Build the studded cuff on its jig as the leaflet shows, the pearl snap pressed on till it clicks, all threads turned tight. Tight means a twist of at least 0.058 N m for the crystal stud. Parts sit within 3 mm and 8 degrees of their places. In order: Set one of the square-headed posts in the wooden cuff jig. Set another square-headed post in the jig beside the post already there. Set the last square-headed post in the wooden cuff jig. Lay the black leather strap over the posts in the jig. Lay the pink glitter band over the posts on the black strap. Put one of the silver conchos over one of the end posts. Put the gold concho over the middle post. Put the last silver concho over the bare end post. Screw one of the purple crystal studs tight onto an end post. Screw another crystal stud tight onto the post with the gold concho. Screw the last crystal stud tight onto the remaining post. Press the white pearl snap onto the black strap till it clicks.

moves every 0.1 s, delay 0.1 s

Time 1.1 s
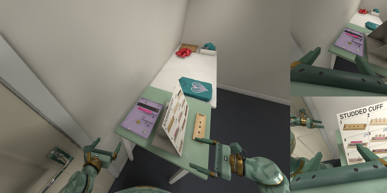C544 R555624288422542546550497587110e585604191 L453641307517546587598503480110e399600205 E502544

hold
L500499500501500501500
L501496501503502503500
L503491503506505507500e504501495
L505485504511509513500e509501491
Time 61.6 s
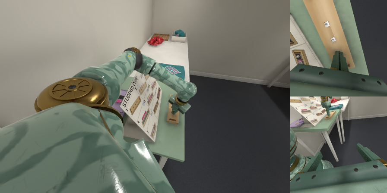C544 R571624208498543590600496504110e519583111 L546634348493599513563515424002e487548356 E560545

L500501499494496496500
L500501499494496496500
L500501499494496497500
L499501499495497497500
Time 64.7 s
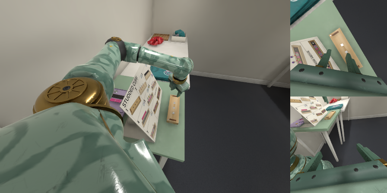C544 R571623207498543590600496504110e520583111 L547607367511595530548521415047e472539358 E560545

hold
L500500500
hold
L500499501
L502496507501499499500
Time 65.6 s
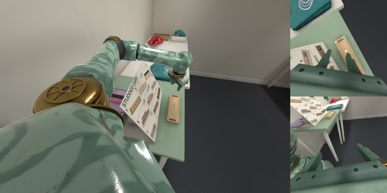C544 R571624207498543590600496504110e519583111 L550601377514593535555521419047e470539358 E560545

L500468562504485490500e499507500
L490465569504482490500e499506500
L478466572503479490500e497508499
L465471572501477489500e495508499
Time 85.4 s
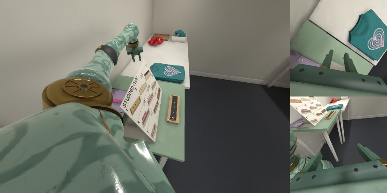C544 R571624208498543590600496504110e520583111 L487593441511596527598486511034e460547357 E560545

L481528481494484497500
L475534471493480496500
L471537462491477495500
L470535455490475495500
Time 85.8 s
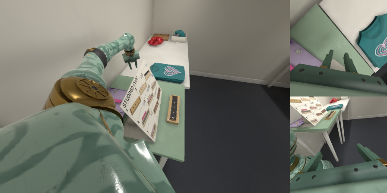C544 R571624208498543590600497504110e520583111 L479606433509597521592484535034e446547354 E560545

L470531450490475496500
L470526446490475497500e480457488
L470522443490475498500
L471518441490476498500
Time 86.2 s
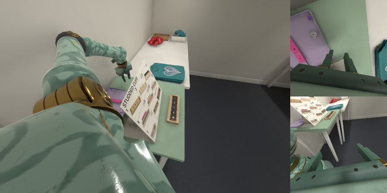C544 R571624208498543590600497504110e520583111 L465619413508599512572486568034e433530349 E560545

L473515441491477499500
L476514442491478500500
L480514449492481500500
L486516465494486500500
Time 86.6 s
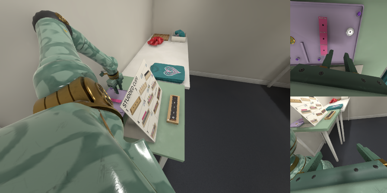C544 R571624208498543590600496504110e520583111 L454627389507600503543494590034e429517344 E560545

L493518480496492500500
L498512492498497500500
hold
hold
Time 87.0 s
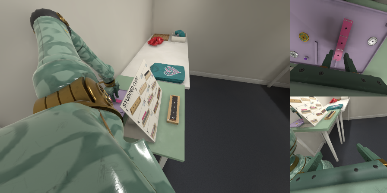C544 R571624208498543590600496504110e520583111 L449633378507600498530500595034e429517344 E560545

L500499500500500500500
L500500500
L499502501500502499500
L499503502499503498500
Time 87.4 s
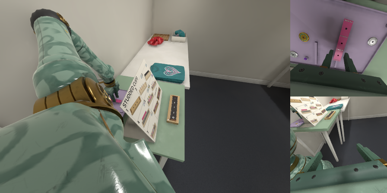C544 R571624208498543590600496504110e520583111 L449633378507600498530500595034e429517344 E560545

L499504502
L499505500500501500500
L500504500
L500504500
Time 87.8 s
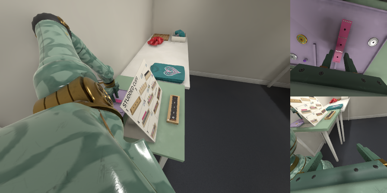C544 R571624208498543590600496504110e520583111 L449635379508600497533500595034e429519344 E560545

L500504500
L500504500
hold
hold
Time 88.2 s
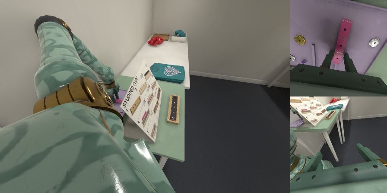C544 R571624208498543590600496504110e520583111 L449637379508600497533500595034e429521345 E560545

hold
L500500500500500500466
hold
hold
hold
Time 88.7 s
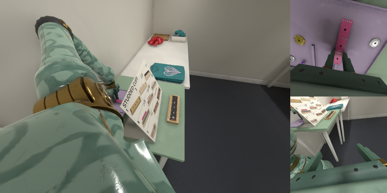C544 R571624208498543590600496504110e520583111 L449637379508600497533500595025e429521345 E560545

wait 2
L501490502501501500500
L504482508501504500500
L511481522503510499500
L518485537505515499500
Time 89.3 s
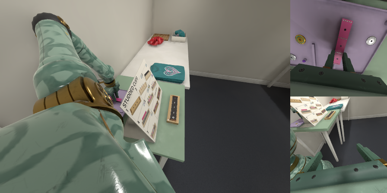C544 R571624208498543590600496504110e520583111 L450633381508600498535499594025e429519344 E560545

L525487549507519500500
L529487556508522500500
L531484557509523501500
L531482556510523501500
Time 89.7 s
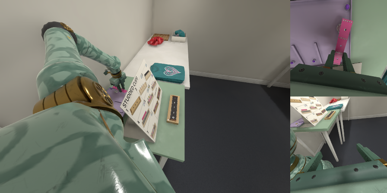C544 R571624208498543590600496504110e520583111 L460627400509599504560492580025e430527347 E560545

L532478556510524502500
L532474553511525503500
L532469550511525504500
L532464545511525504500
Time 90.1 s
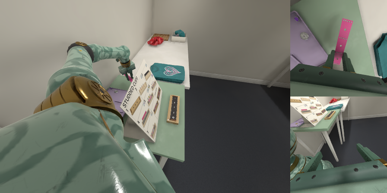C544 R571624208498543590600496504110e520583111 L474618423510599513584485552025e440544352 E560545

L529464536510524504500
L525466528510521505500
L519470519508516504500
L514475513506513504500
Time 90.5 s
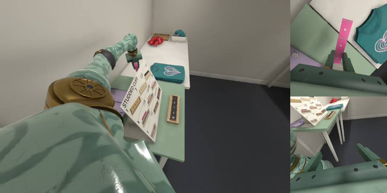C544 R571624208498543590600496504110e520583111 L487603438511597522597485517025e460550357 E560545

L511477510506511503500
L511478508505510503500
L510479507504510503500
L509481506504509503500
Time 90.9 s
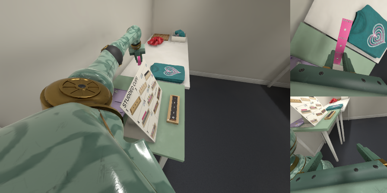C544 R571624208498543590600496504110e520583111 L493593443511596527599489498025e467546358 E560545

L506488504503506502500
hold
L500499500
hold
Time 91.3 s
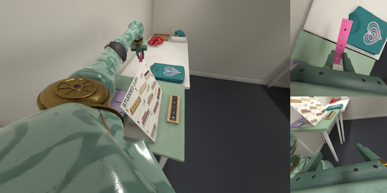C544 R571624208498543590600496504110e520583111 L495588445511595530599492489025e471543358 E560545

hold
hold
L503499500
L508498499499500500500
L513497499
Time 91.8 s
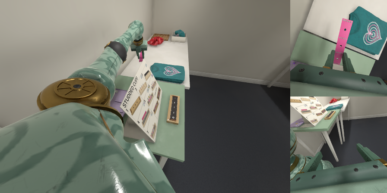C544 R571624208498543590600496504110e520583111 L496588444511595530599492489025e471543358 E560545

L515496498499501501500
L521495496499501501500
L533493491498502501500e534484497
L552494483497503502500e539487494
